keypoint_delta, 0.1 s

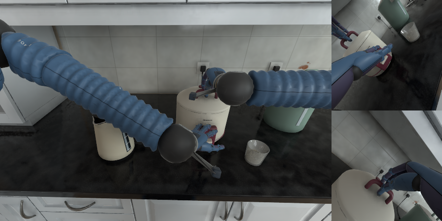R 162 259 570, 2 78 62, 3 -62 78, 8, tips 14 29 145, 25 52 142, 6 53 142, -11 56 138. L 111 432 378, 11 97 19, -52 22 -83, 56, tips 77 -101 99, 36 -165 106, 6 -179 107, -25 -168 105. Camera 514, 0 52 85, 100 0 0

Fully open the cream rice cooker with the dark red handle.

R500491501501495507501505495t503539493i495480490m500488494r500494498 L500502501501498499496503493t500499500i500500500m500506509r500504504
